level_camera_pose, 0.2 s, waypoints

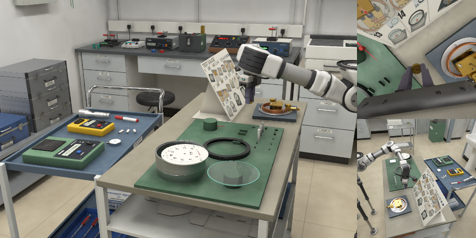R 311 529 1666, 0 100 -1, 68 0 73, 22. Base. Camera 632, -1 35 94, 100 2 0
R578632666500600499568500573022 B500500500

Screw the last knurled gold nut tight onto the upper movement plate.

R598630678500600500508500600000 B500499500
